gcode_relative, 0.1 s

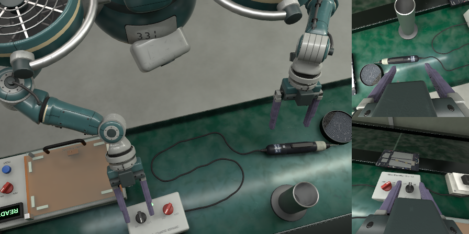R 516 -130 96, 77 4 -64, 5 -100 0, 49. L 392 301 135, 37 -6 -93, -17 -99 0, 80. Camera 636 -65 937, -38 9 -92, 24 97 0

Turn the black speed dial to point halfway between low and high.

T1 G91 G1 X-8.6 Y0.0 Z14.4 A0.0 B0.0 C0.0 S80.0
